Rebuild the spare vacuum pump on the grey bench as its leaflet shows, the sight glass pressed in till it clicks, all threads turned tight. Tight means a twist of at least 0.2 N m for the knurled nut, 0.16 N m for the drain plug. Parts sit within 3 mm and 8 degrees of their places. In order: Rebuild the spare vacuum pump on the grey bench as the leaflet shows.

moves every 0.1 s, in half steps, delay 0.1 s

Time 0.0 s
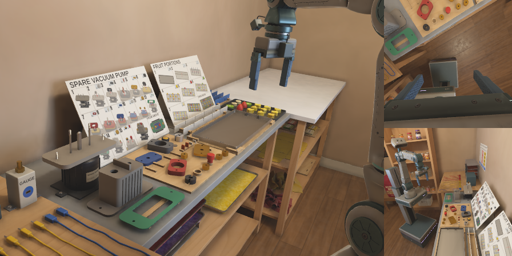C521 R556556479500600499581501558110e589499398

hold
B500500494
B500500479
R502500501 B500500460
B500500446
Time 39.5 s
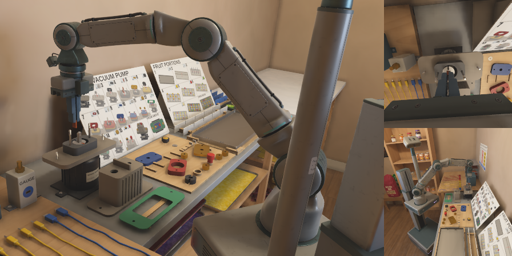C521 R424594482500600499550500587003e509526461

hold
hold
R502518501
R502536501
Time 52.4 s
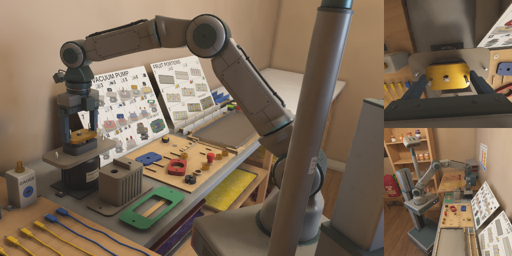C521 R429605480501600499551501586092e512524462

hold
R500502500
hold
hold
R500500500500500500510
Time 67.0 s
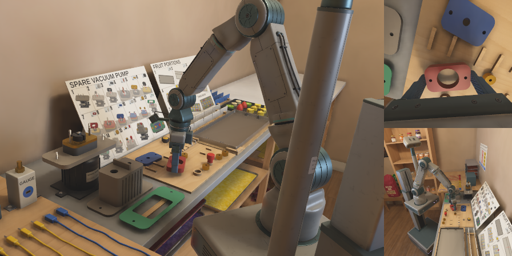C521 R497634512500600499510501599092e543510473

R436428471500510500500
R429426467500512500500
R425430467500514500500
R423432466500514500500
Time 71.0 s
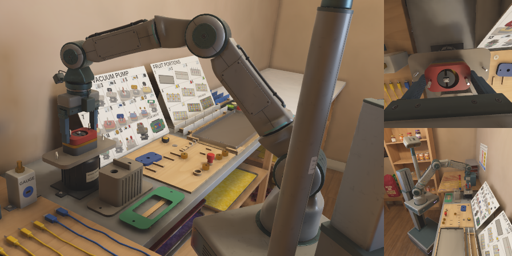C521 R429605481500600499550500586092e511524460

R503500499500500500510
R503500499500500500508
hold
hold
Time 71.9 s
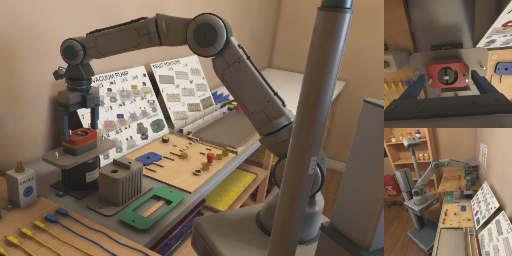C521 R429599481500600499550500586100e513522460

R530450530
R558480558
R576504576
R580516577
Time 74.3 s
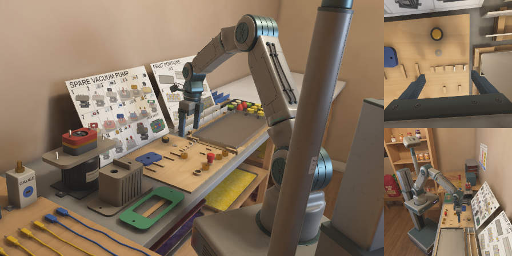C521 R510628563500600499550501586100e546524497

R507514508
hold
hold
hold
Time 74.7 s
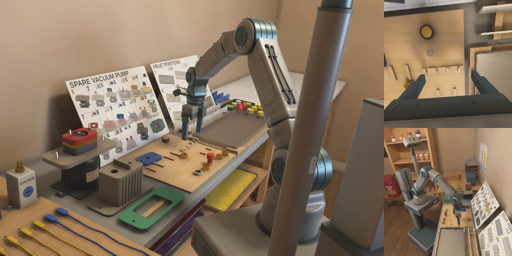C521 R511630564500600499551501586100e546525498

R500500500500500500460
R501500498500500500460
R501500498500500500460
R500500500500500500460
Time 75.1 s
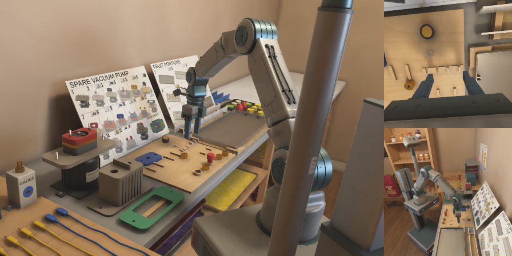C521 R511630564500600499550501586055e546525498

R500500500500500500460
hold
R500500500
R500512500
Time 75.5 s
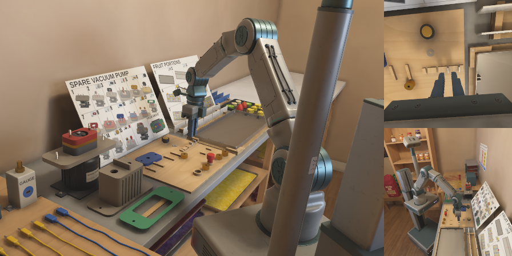C521 R511630564500600499551501586014e546525498

R500524500
R500532500
R500530500
R500526500
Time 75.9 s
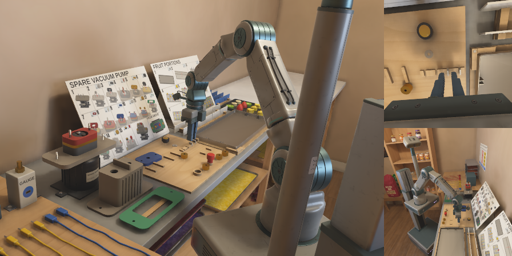C521 R511635564500600499551501586014e545527499

R500520500
hold
hold
hold
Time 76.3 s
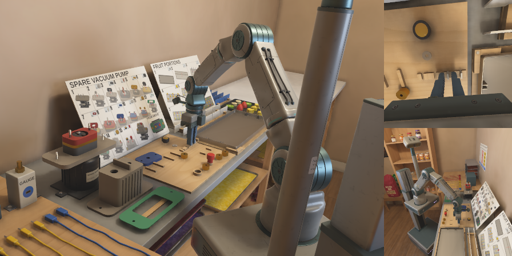C521 R511639564500600499551501586014e545529501

R500500500500500500486
hold
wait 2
R500498500
R499480497
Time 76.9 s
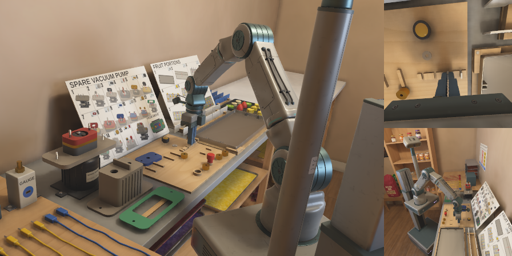C521 R511638564500600499551501586003e545529501

R493460492
R474446471
R455444451
R439446434
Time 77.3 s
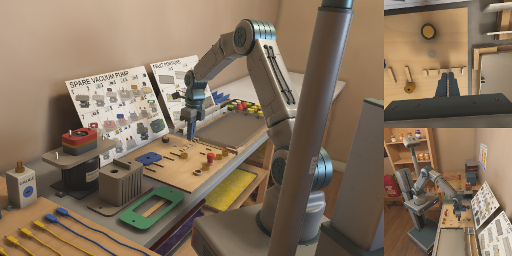C521 R508630560500600499551501586003e544523494

R433448427
R428452424
R429454422
R427456422
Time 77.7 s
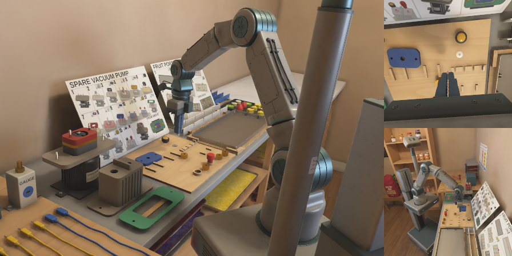C521 R496621547500600500551500586003e541518486

R427458422
R427460422
R425460421
R425460421
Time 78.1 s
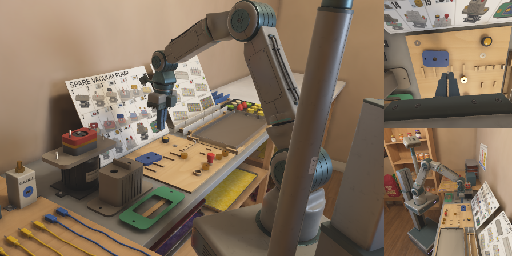C521 R479611529500600499551500586003e537513475

R425462421
R425464421
R425466421
R425466421
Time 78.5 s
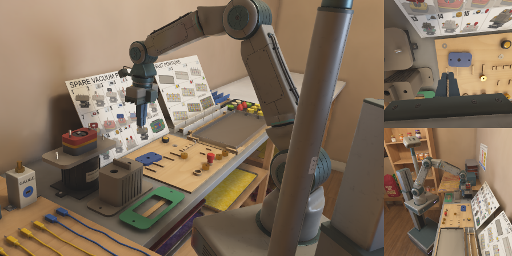C521 R464603512500600499550500586003e532513468

R425468421
R426470419
R426472419
R427476422
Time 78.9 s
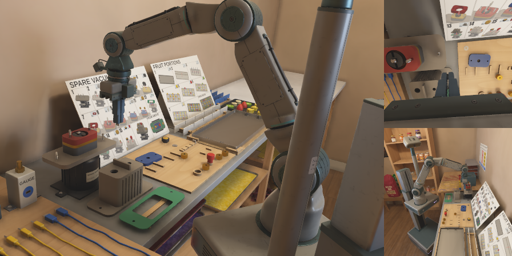C521 R448597495501600499550500586003e525514463

R431480428
R440490437
R451498449
R471510468
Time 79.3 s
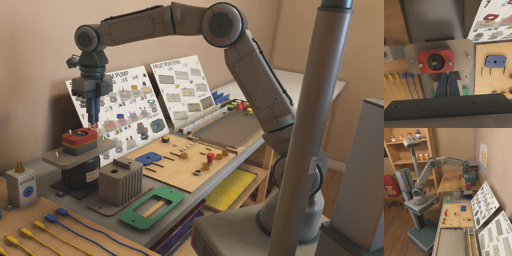C521 R435593481501600499550500586003e517518459

R486518484
R496514496
hold
hold
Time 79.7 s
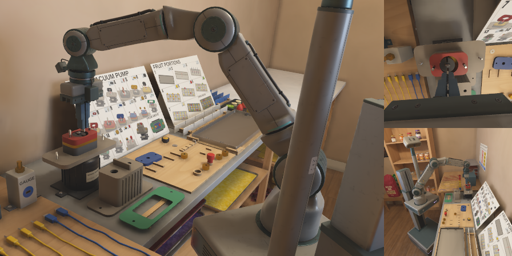C521 R432596478501600499550500586003e516520458

hold
R500510500
R500520500
R500522500
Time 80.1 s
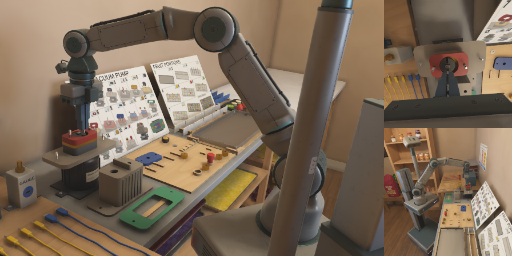C521 R432598478500600499550500586003e515520458

R500516500
R500514500
R500514500
hold
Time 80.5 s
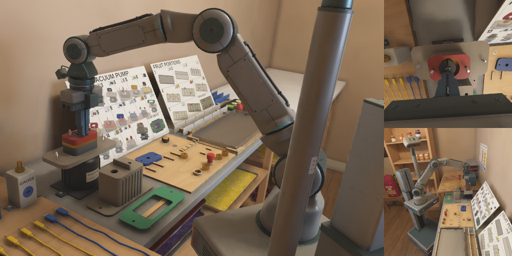C521 R432601478500600499550500586003e515521459

R502502501
hold
hold
R500500500500500500511
hold
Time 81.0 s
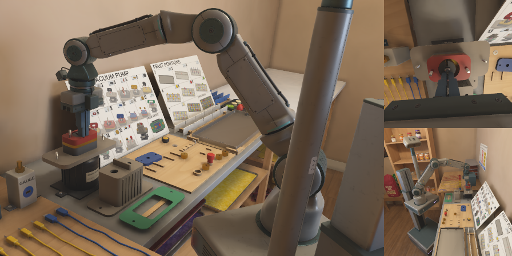C521 R432602478500600499550500586003e515521459

hold
hold
R500496500
R503480504
R509466509
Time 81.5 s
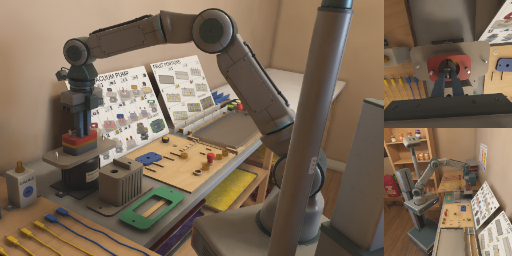C521 R432601478500600499550500586014e515520459

R528464529
R549476553
R565492572
R572506580
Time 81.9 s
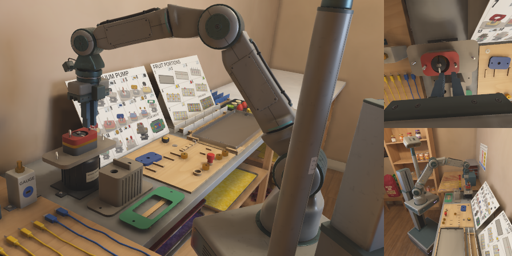C521 R439595485500600499550500586014e522516461

R572514580
R574518581
R572522580
R572526580
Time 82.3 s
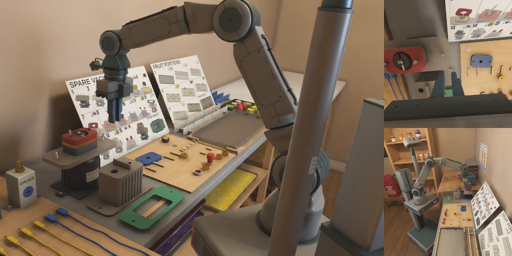C521 R452598500500600499550501586014e528514465

R573528578
R573530578
R573530578
R570532579
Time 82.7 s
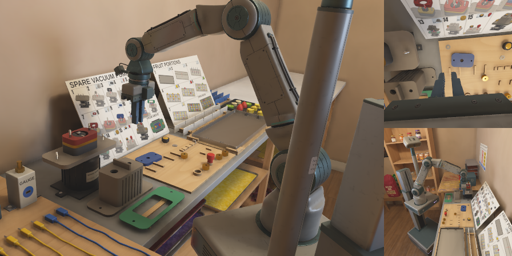C521 R468604519500600499550501586014e535513472

R571534578e513508529
R569536577
R569536577
R571536578
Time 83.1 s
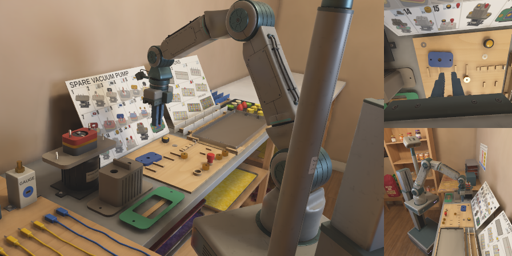C521 R481610533500600499550501586014e537514477

R571538578
R569540577
R567542576
R567542576
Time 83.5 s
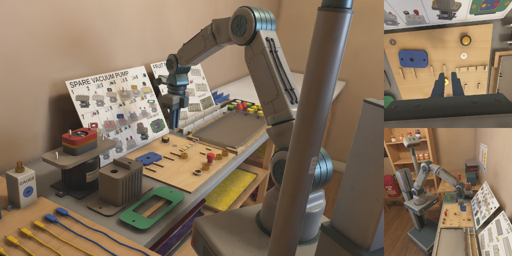C521 R495618549500600499550501586014e541518486

R564542569
R558542562
R548540553
R538536541
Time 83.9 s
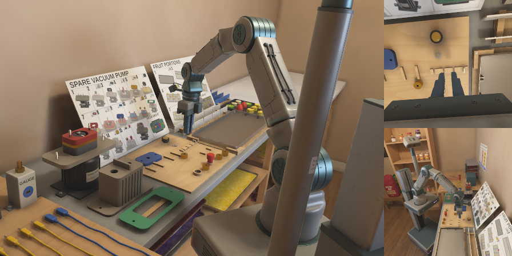C521 R510628565500600499550501586014e545527499

R526530529
R516524517
R505514507
R501504503
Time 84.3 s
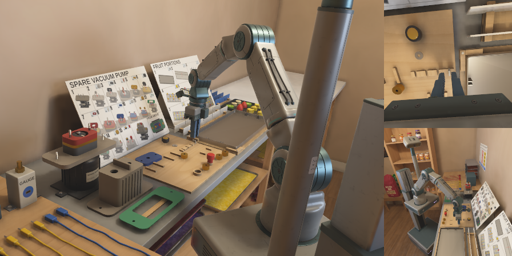C521 R514634570500600499550501586014e546530502

hold
hold
R500510500
R500518500
R500522500
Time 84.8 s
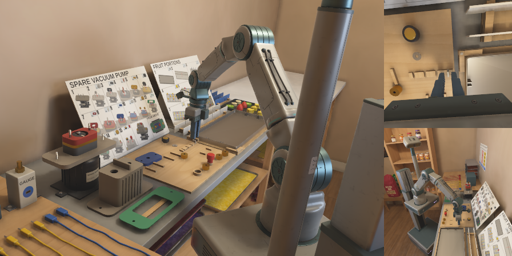C521 R514636571500600499550501586014e546531503

R500516500
R500510500
hold
hold
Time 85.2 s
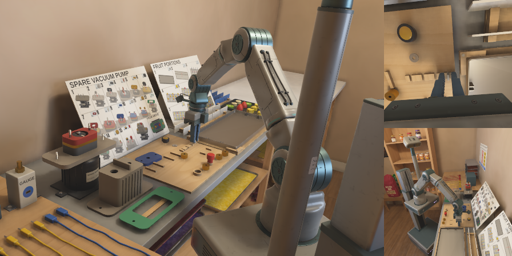C521 R514639571500600499550501586014e545532504

hold
R500498500500500500486
hold
R500500500
hold
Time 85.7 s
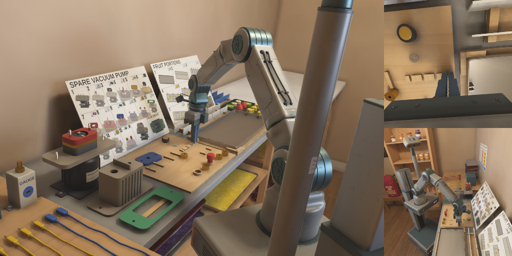C521 R514638571500600499550501586003e545532504

R498490499
R497470496
R484452483
R463444462
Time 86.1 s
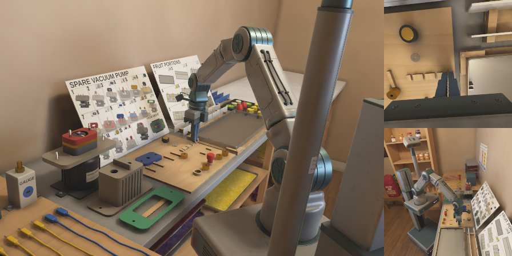C521 R514635570500600499551501586003e545529501

R443444445
R434446434
R429448431
R426450428
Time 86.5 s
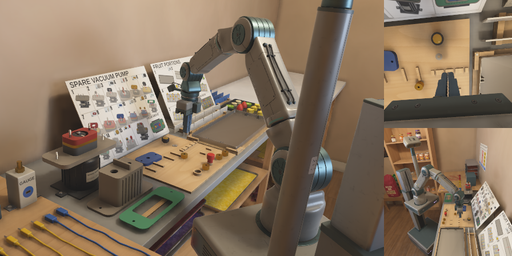C521 R502623559500600500551500586003e542522491

R425452427
R425454427
R425456427
R423456426
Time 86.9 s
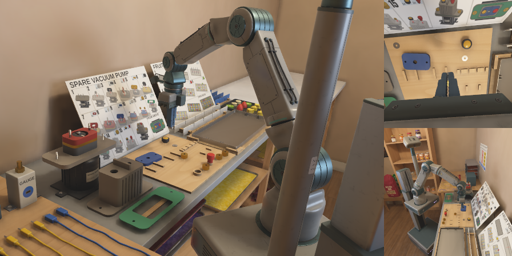C521 R487613543500600499551500586003e538517482

R424458424
R424460424
R423460426
R423462426
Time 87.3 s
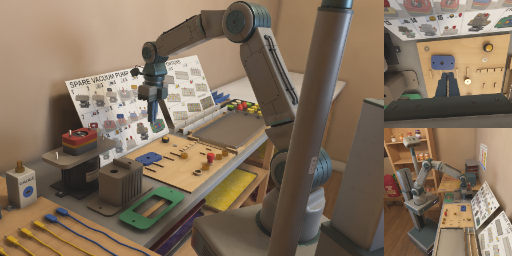C521 R471605528500600499551500586003e533515474

R424464424
R422466423
R422466423
R422470423
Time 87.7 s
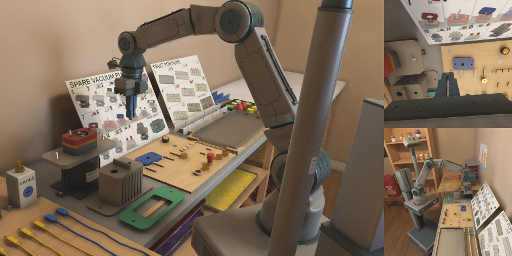C521 R457598514500600499550500586003e529515469

R422472423
R420474423
R422480423
R425488427
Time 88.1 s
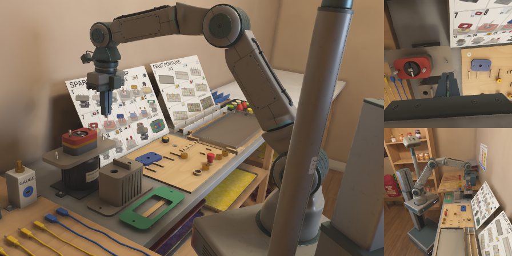C521 R439591496500600499550500586003e518520463

R434500436
R445514448
R464524464
R484530483
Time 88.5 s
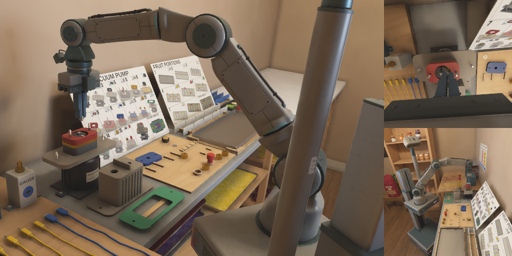C521 R426592483501600499550500586003e509526460

R496524496
hold
hold
hold
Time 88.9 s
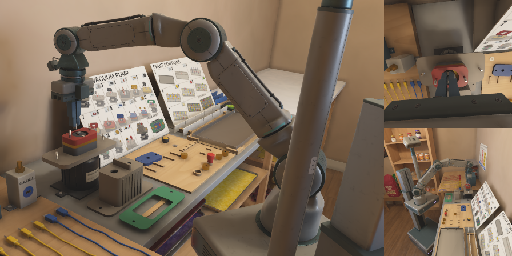C521 R424596482500600499550500586003e509526460

R503510499
R503520499
R500520500501500503500
R500514500
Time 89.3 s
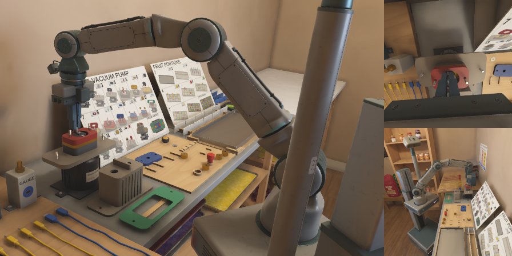C521 R425599482500600500550500586003e509526460

R500512500
R500512500
R500510500
hold
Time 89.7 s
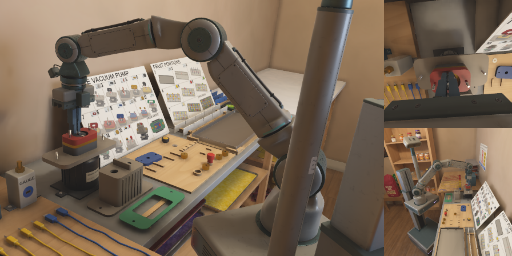C521 R425602482499600500550501586003e509526460

hold
R500500500500500500511
hold
hold
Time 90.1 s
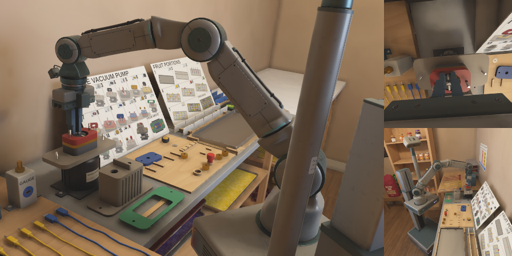C521 R425602482499600500550501586014e509526460

hold
R500496500
R502480501
R504460504
R521444517
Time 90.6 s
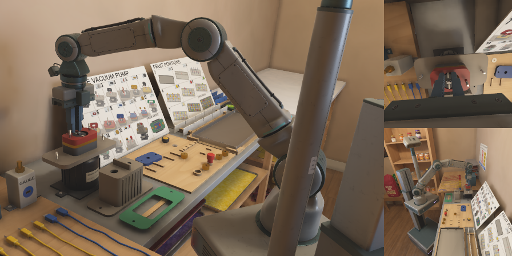C521 R425598482499600500550501586014e510525460

R539442533500502500500
R561470553499504497500
R575504566499506497500
R577534569500506500500
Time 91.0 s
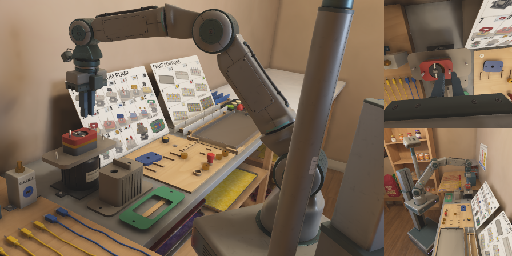C521 R436592492500600500552500585014e518519463

R578544568500506500500
R575554564500506500500
R571560564
R568566561500504500500
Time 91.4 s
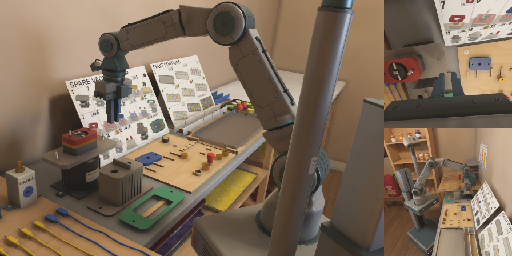C521 R451602506500600499556501583014e526516467

R567568558500504500500
R564572556500506500500
R562574555
R556574550501504498500
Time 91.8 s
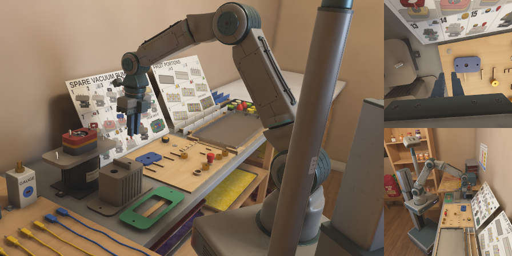C521 R465617517499600499558501581014e529517473

R550574543
R539566533500502500500
R530558526500502500500
R517544515500502500500
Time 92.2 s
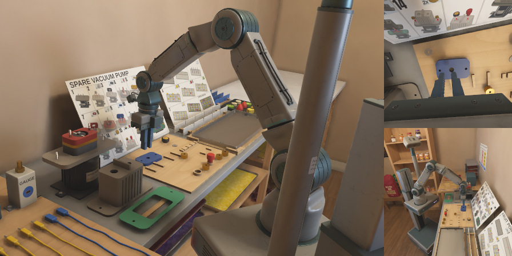C521 R473631525500600499560501580014e528521480

R510532507
R503516504
hold
hold
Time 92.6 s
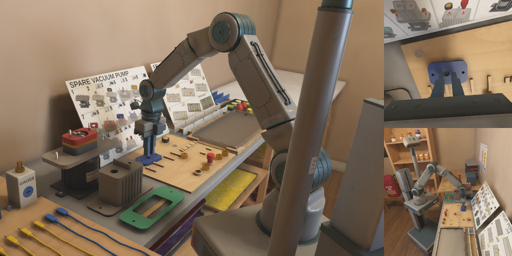C521 R474636526500600499560501580014e527522481

R501500498
R501500498500500500540
R500500500500500500540
R500500500500500500540
R500500500500500500540
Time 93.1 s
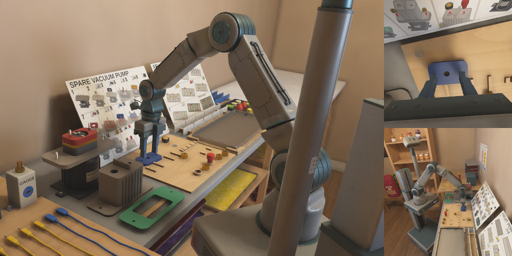C521 R474636526500600499560501580059e527522481

R500500500500500500531
hold
R500502500
R500512500
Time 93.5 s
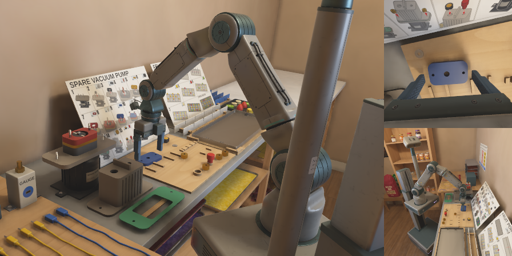C521 R474636526500600499560500580102e527522481

R500522500
R502524501
R502518501
R500510500
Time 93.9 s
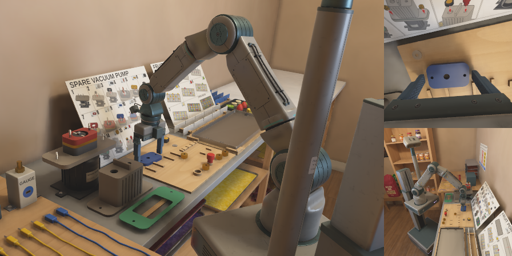C521 R474640526500600499560500580102e526524483

hold
hold
hold
R502500501500500500460
R500500500500500500460
